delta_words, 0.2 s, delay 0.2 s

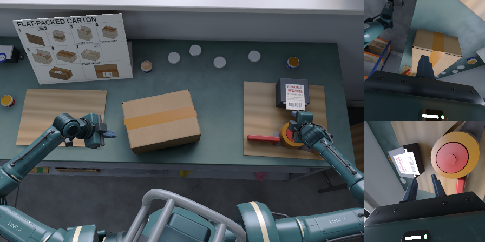R 438 1133 369, 3 82 58, -6 58 -81, 36. L -253 1074 289, 48 87 9, -20 1 98, 0. Base. Camera 1265, 0 95 30, 100 0 0

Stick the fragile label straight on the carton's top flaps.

R right 25 up 4 away 27 tipaway 13 tipright 1 L right 0 B500500500
